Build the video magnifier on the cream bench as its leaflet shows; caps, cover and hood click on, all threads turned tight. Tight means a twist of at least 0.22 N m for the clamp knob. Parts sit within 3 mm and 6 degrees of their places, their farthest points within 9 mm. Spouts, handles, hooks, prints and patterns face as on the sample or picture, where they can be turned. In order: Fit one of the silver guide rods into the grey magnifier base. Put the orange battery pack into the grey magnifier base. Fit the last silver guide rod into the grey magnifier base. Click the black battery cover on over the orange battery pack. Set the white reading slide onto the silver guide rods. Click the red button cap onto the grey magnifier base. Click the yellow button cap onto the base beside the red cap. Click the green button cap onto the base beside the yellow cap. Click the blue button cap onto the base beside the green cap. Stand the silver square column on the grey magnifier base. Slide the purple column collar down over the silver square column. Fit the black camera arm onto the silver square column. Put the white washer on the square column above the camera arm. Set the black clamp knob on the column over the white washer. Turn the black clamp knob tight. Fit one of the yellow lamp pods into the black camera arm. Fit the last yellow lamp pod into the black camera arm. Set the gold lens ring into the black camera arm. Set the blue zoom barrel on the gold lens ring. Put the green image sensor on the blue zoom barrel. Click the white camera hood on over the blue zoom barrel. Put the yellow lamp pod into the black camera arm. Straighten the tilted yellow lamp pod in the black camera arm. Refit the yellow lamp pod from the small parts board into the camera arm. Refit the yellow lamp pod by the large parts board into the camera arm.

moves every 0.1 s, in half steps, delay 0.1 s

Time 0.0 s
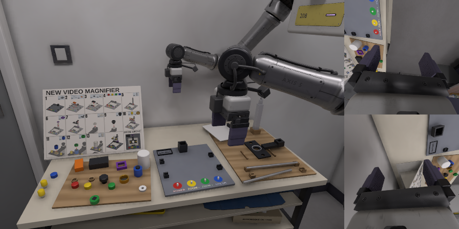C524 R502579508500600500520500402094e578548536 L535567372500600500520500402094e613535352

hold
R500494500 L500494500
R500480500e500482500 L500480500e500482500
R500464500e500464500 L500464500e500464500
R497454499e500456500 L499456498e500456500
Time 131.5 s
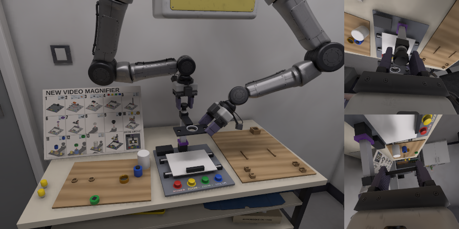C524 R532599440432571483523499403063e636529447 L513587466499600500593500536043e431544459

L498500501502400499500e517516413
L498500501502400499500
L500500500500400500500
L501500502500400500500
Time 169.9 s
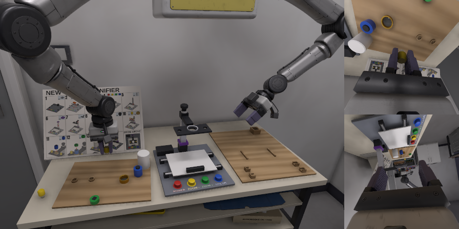C524 R571590446432570478529498404076e660502470 L441612419500600500403500477020e419505369

L598462522
L599462519
L600464521
L598462522
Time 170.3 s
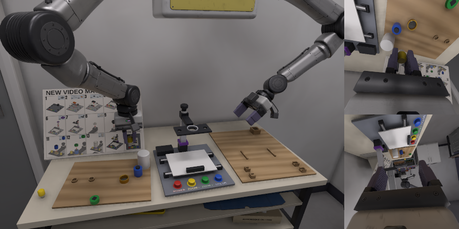C524 R570590446432570478529498404076e660502470 L463603424500600500403500477020e434509364

L598462522
L598462522e579520496
L598464522e579520501
L598462522e584516505
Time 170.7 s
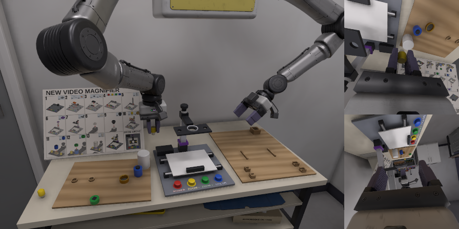C524 R571590446432570478529498404076e660502470 L485595429500600500403500477020e452514362

L598462522e588510507
L598464522e586508511
L600466521e574516518
L600472521e572516522
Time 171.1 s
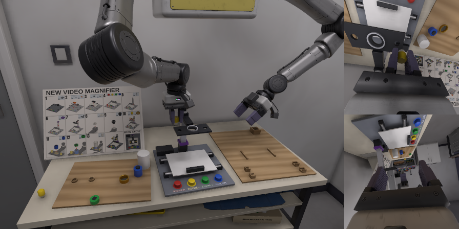C524 R571590446432570478529498404076e660502470 L506587434500600500403500477020e471517364

L601486523e577512526
L594504520e572510530
L569526515e550514529
L542538509e525516524
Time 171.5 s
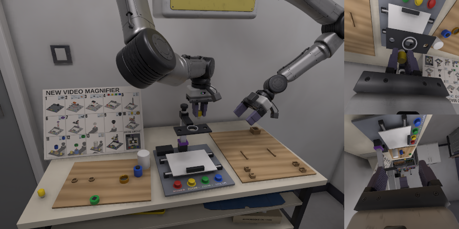C524 R571590446432570478529498404076e660502470 L528584438500600500403500477020e487520370

L518536505
L506524501
L500510500
hold
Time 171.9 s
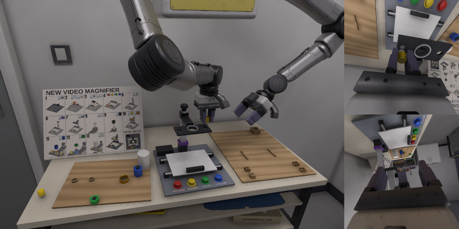C524 R571590446432570478529498404076e660502470 L534591440500600501403500477020e491522374

hold
hold
hold
L496508498501498502500
L495516496
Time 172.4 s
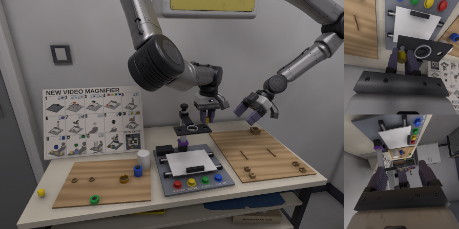C524 R571590446432570478529498404076e660502470 L534591440500600501403500477020e490523374

L496520498
L498522501
L500520500
L500514500
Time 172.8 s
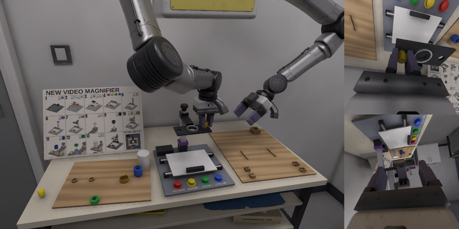C524 R571590447432570478529498404076e660502470 L533596439499600501403500477020e490524374

hold
L500502500
hold
hold
L500500500500500500512
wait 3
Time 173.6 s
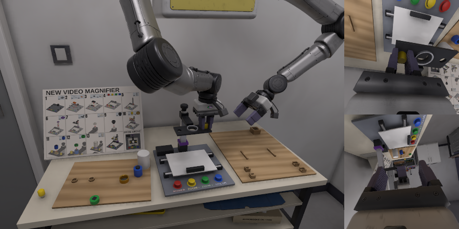C524 R571590446432570478529498404076e660502470 L533597439500600501403500476020e490524375

hold
hold
L500498500
L500486500
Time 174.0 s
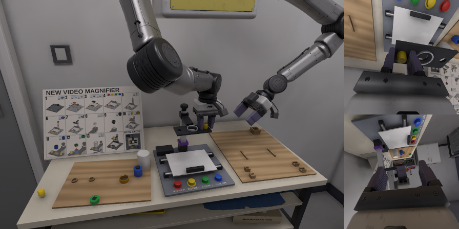C524 R571590446432570478529498404076e660502470 L533597439500600501403500477032e490524375

L497470499
L491456497
L475450490
L445466481
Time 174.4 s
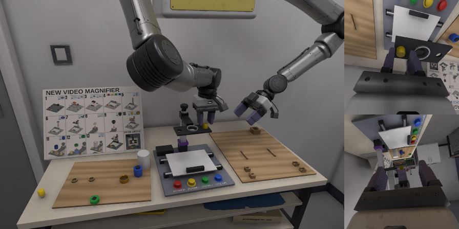C524 R571590446432570478529498404076e660502470 L532591439500600501403500476032e490522373

L417488475500502500505e429488468
L403506472e413492473
L399518470e410488475
L401528469e411486481
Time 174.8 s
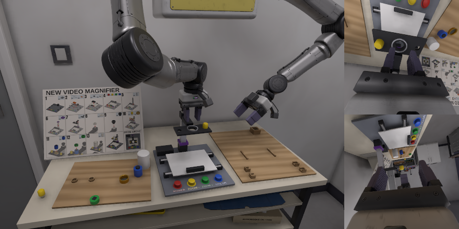C524 R570590446432570478529498404076e660502470 L516587434500600501403500477034e476519366

L403532472e412484486
L403532472e412482490
L404532470e412478493
L404532470e412476498
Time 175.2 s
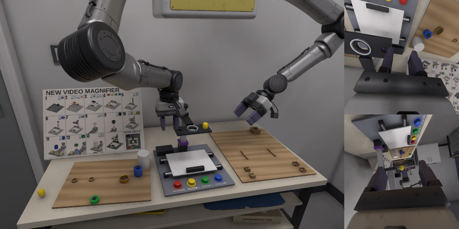C524 R571590446432570478529498404076e660502470 L494594428500600501403500477037e456515362

L405532471e416474503
L403532472e420472505
L402530471e422470508
L404532470e425470513
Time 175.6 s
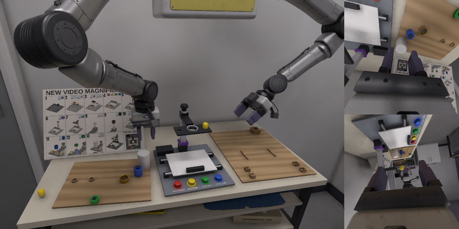C524 R571590446432570478529498404076e660502470 L473601421500600501403500477037e438509363

L405532471
L403532472
L404532470
L404530470498500501500
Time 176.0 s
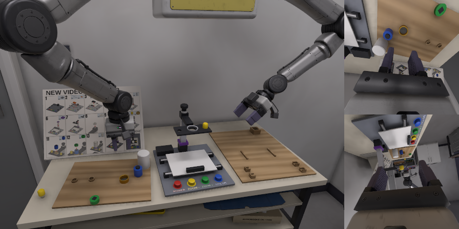C524 R571590446432570478529498404076e660502470 L451608415500600501403500477037e422503366

L404530470
L403532472
L405532471
L405532471
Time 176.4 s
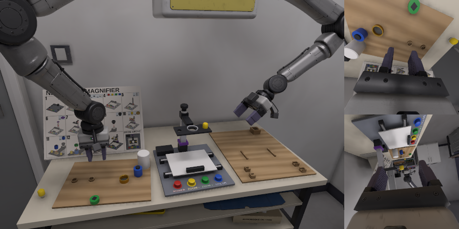C524 R571590446432570478529498404076e660502470 L430615408500600501403500477037e410498371

L405532471
L405532471
L404532470
L407534470499500498500
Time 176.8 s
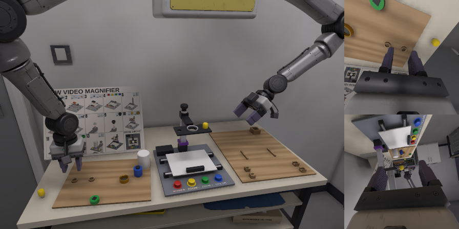C524 R571590446432570478529498404076e660502470 L409622402500600501403500477037e401498379

L410536473
L422534479
L440530482
L462524486498500501500
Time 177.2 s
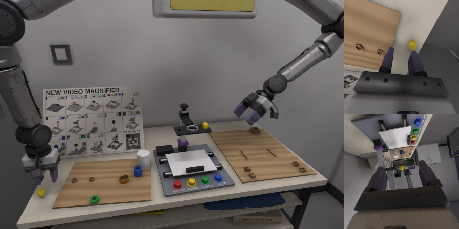C524 R570590446432570478529498404076e660502470 L389630396500600501403500477037e393502393

L480518491
L494510494
hold
hold
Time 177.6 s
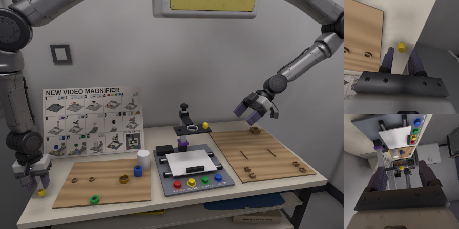C524 R571590446432570478529498404076e660502470 L384634394500600500403500477037e392506400

hold
hold
L502510499
L503520498
L503532498500498500500
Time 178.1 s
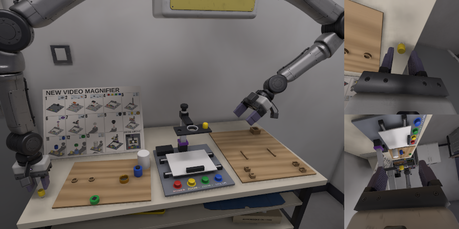C524 R570590446432570478529498404076e660502470 L384635394500600500403500477037e392507401

L502536499
L500530500
L500518500
hold
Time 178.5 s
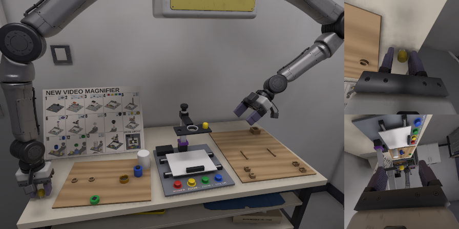C524 R571590447432570478529498404076e660502470 L384642394500600500403500476037e396515405

L498502501
L500500500500500500480
hold
L501500497
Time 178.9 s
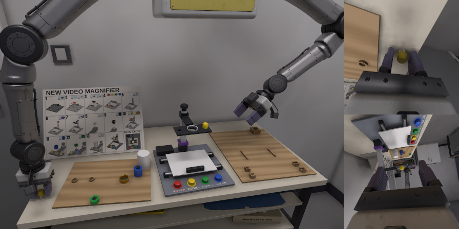C524 R571590446432570478529498404076e660502470 L384642394500600500403500476037e397516406

hold
hold
hold
L500498500
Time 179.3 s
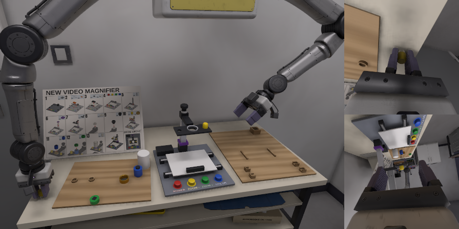C524 R571590446432570478529498404076e660502470 L384642394500600500403500476020e397516406

L500486500
L506472501500500500495
L520466506
L539466513
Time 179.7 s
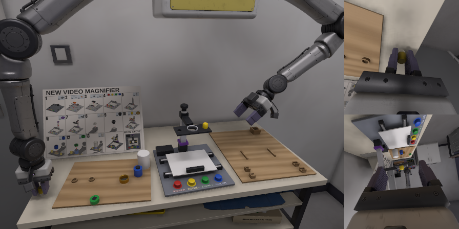C524 R570590446432570478529498404076e660502470 L385638394500600500403500476020e395512403

L551466517
L567464523e519468435
L585464531e526474438
L592462535e533480440
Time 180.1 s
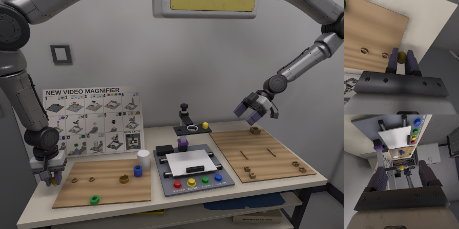C524 R570590446432570478529498404076e660502470 L399630398500600500403500477020e397504389

L596462533e537486447
L595462531
L596464533
L597464532
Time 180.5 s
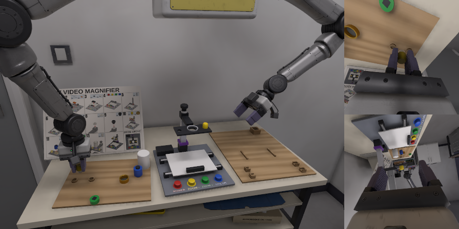C524 R570590446432570478529498404076e660502470 L419622405500600500403500477020e405500378

L599464531
L596462530
L596462530
L596464530
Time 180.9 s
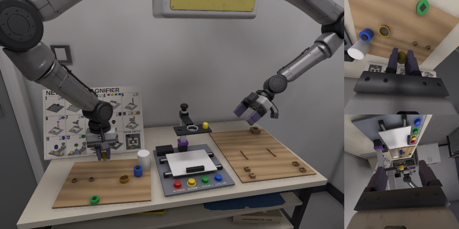C524 R571590446432570478529498404076e660502470 L441613412500600500403500476020e414502370

L598464529
L598462529
L597462532502500499500
L596462533e567528490
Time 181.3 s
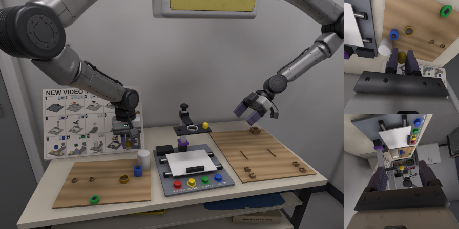C524 R571590446432570478529498404076e660502470 L462605419500600500403500476020e428506365

L596462530e569530493
L596464530e578530495
L596464530e583528499
L596462530e588524502
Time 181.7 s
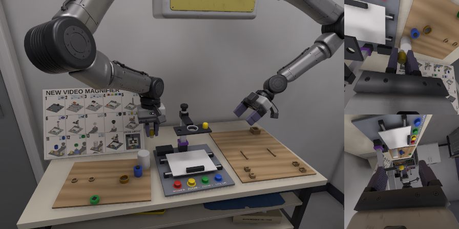C524 R570590446432570478529498404076e660502470 L483597426500600501403500476020e444513363

L593464530e587522505
L581472526e576520510
L566484521e560516511
L542500513
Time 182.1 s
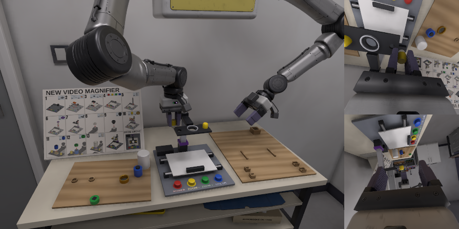C524 R571590446432570478529498404076e660502470 L502590432500600501403500476020e462517364

L520512506
L507510503
L501504502
hold
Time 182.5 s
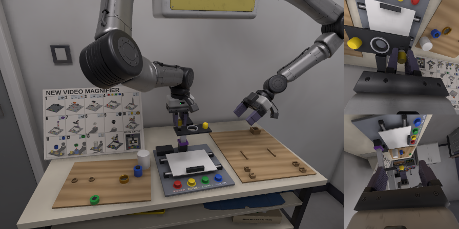C524 R571590446432570478529498404076e660502470 L507591433500600501403500476020e467520366

hold
hold
L501506497501500502500
L501514497
L501520497501500502500
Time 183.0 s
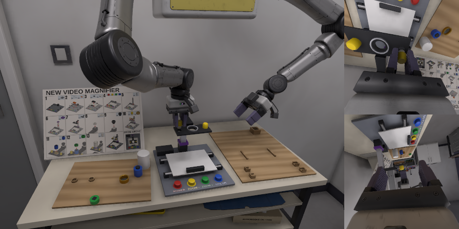C524 R571590446432570478529498404076e660502470 L507592433499600501403500476020e467520366

L500522500
L500518500
L500514500
hold
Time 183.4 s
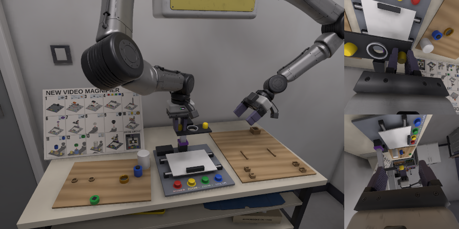C524 R571590446432570478529498404076e660502470 L507596433499600502403499476020e468521367

hold
hold
L500500500500500500512
hold
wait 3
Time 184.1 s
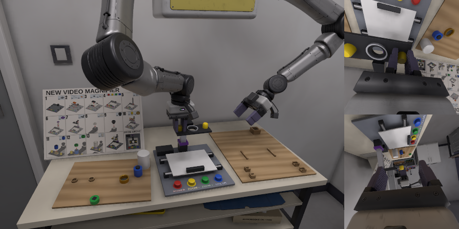C524 R571590446432570478529498404076e660502470 L507597433499600502403499476020e468521367

hold
L500494500
L500482500
L499464498
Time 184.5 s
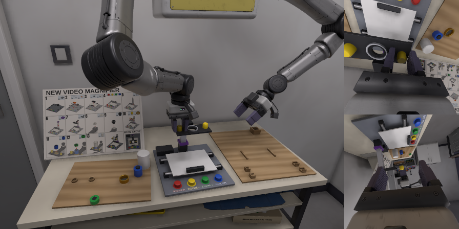C524 R571590446432570478529498404076e660502470 L507596433499600502403499476032e468521367

L499446498
L492446498500502500500
L480462494500506500500e467492493
L461492487500512500520e433502500
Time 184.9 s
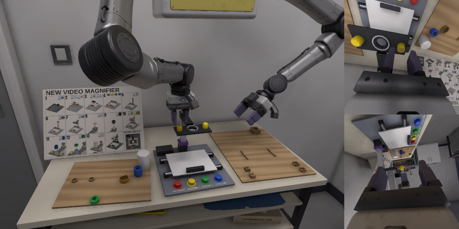C524 R571590446432570478529498404076e660502470 L506586433499600502403500477032e468517364

L441526479498516501500e418502506
L429546475498518501500
L423554474500522500500
L421558475499522498500
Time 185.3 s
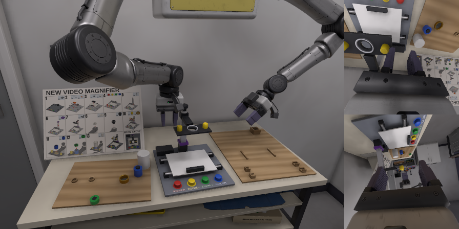C524 R571590446432570478529498404076e660502470 L494590428499600501401499488032e451517364

L420558473499522498500
L422556472500522500500
L422556472498522501500
L422558472498522501500
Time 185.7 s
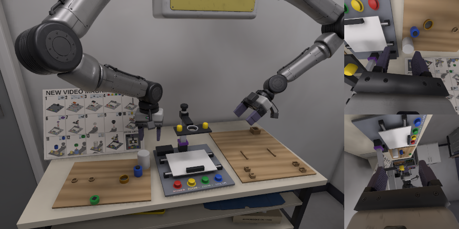C524 R571590446432570478529498404076e660502470 L477603422500600501400500505052e432514368

L420558473500522500500
L425560473499520498500
L433564477499518498500
L451566484500514500500
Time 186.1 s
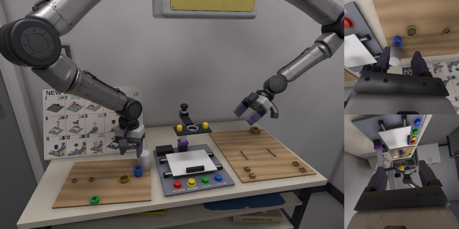C524 R570590446432570478529498404076e660502470 L460616416500600500402500521052e420512374

L475562490500508500500
L492550495
L500534500
L500518500
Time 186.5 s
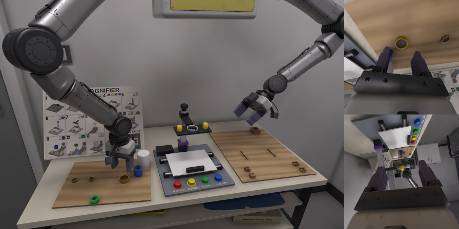C524 R571590446432570478529498404076e660502470 L453629414500600500404500528052e419517379

hold
L500502500
hold
hold
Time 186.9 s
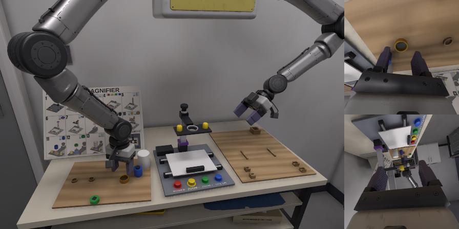C524 R570590446432570478529498404076e660502470 L453632414500600500404500528052e420519380

hold
L502512499
L502526499498502501500
L503538501
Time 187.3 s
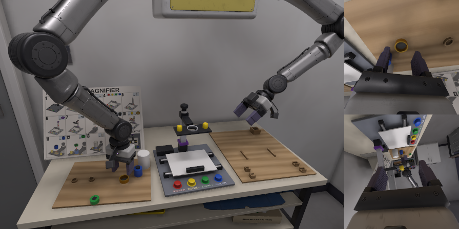C524 R570590446432570478529498404076e660502470 L453633414500600500404500528052e421519380

L501542502
L500534500
L500524500
hold
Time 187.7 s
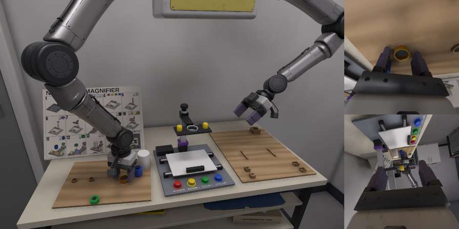C524 R571590446432570478529498404076e660502470 L453641414500600499404500529052e425525383

hold
hold
L500500500500500500481
hold
hold
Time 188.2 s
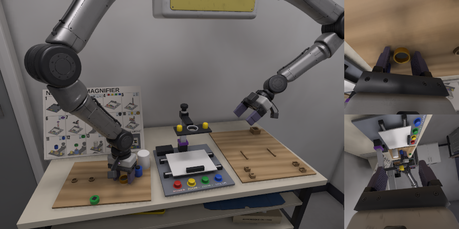C524 R571590446432570478529498404076e660502470 L453642414500600499404500529052e426526383

hold
hold
L500500500500500500495
L500492500
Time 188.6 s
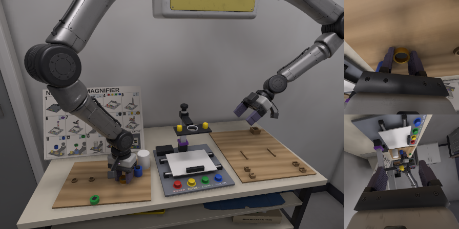C524 R571590446432570478529498404076e660502470 L453642414500600499404500529036e426526383

L500476500e485486495
L502454499e474472486
L506428501500498500500e468458476
L514408503500496500500
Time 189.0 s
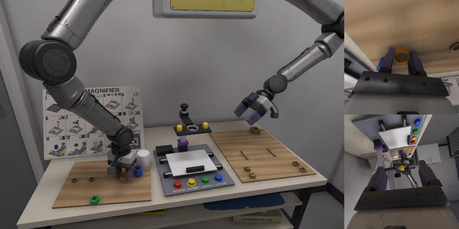C524 R571590447432570478529498404076e660502470 L453637414500600499404500529036e423522382

L522400507500494500500
L535402513500492500500
L550406518502490499500
L562414522503486501500
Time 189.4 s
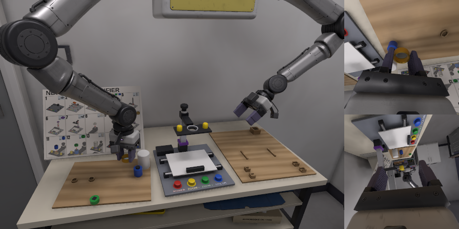C524 R570590446432570478529498404076e660502470 L458616416500600499403500525036e417512375

L573424524501484502500
L582436527500482500500
L589446530500480500500
L593452530500478500500e591528481
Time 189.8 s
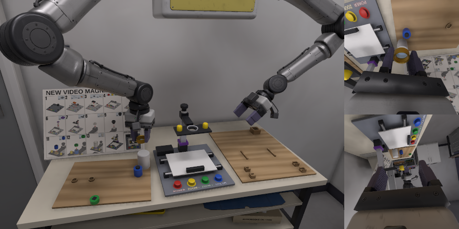C524 R570590446432570478529498404076e660502470 L474599421500600500401500513036e426511369

L596456530500478500500
L596460533501478502500
L596462533501478502500
L597470532502478499500
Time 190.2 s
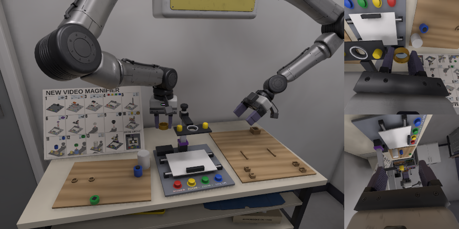C524 R570590446432570478529498404076e660502470 L494589428499600500400499497036e449517365

L597482532502478499500
L587504527500482500500e591520519
L565528522500486500500
L535538513500492500500
